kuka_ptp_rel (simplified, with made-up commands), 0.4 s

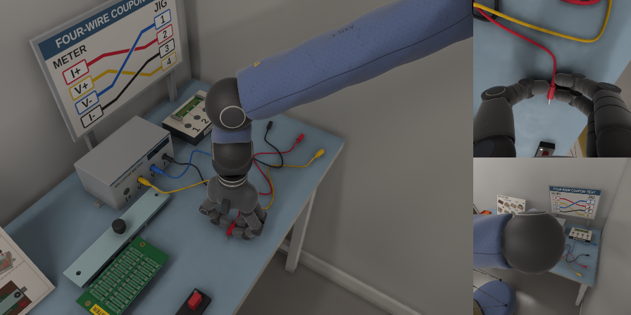R joints 96 58 -123 116 -64 -9 -67, 610 -386 2, 0 0 -100, -85 -52 0, 7, tips 0 -16 158, 15 13 159, -15 14 159. Torso joints 736. Base. Camera 230 -89 759, 53 -43 -73, -63 -78 0

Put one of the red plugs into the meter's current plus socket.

PTP_REL {A1 0.49, A2 0.19, A3 0.26, A4 0.34, A5 -0.59, A6 0.33, A7 0.21}
GRIP(0.0)
SET_thumb({thumb_x 0.0, thumb_y 2.5, thumb_z -0.3})
SET_index({index_x 0.0, index_y -1.6, index_z -0.5})
SET_middle({middle_x 0.0, middle_y -1.6, middle_z -0.5})
